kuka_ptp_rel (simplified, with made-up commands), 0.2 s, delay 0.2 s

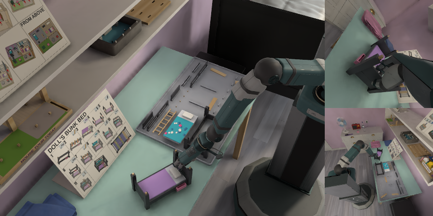R joints 45 65 92 -22 -20, 508 -443 81, -4 -26 -97, 87 -48 9, 15, tips 15 32 124, 25 62 125, 7 63 125. Torso joints 757. Base. Camera 1326 -34 1508, -56 -35 -75, -52 85 -1

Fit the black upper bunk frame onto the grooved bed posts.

PTP_REL {A1 -0.02, A2 -3.19, A3 2.15, A4 1.05, A5 0.02}
GRIP(18.0)
